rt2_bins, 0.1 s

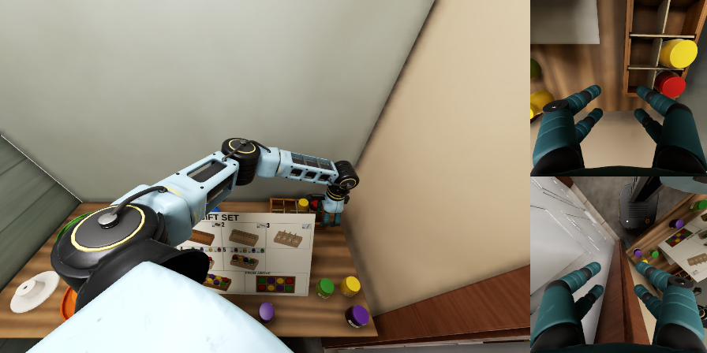R 261 -229 497, 0 0 -100, 0 100 0, 45, tips 19 -31 131, 19 30 131, -19 30 131, -19 -30 131. L 541 112 123, 0 0 -100, 79 62 0, 46, tips 19 31 131, 19 -31 131, -19 -31 131, -19 31 131. Base. Head 40 45. Camera 114 52 705, 54 45 -71, 64 -77 0

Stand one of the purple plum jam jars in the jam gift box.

0 128 128 128 128 128 128 152 128 128 128 128 128 128 128 128 128 128 128 128 116 110 128 128 129 130 150 128 128 128 128 128 128 128 128 128 128 128 128 128 128 128 128 128
